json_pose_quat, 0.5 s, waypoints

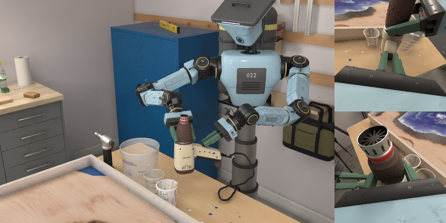R 580 -309 242, 79 29 -54, 35 -94 1, 62. L 540 -225 209, 27 -83 -50, -95 -32 3, 15. Camera 2045 -242 889, -94 -9 -34, -8 100 -2
{"right": {"position": [0.580, -0.309, 0.242], "rotation": [0.081, -0.863, -0.156, -0.474], "gripper": 0.062}, "left": {"position": [0.540, -0.225, 0.209], "rotation": [0.302, 0.707, -0.498, 0.401], "gripper": 0.015}}

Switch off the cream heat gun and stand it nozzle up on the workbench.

{"right": {"position": [0.578, -0.307, 0.243], "rotation": [0.089, -0.861, -0.153, -0.477], "gripper": 0.052}, "left": {"position": [0.539, -0.227, 0.211], "rotation": [0.302, 0.709, -0.494, 0.402], "gripper": 0.032}}
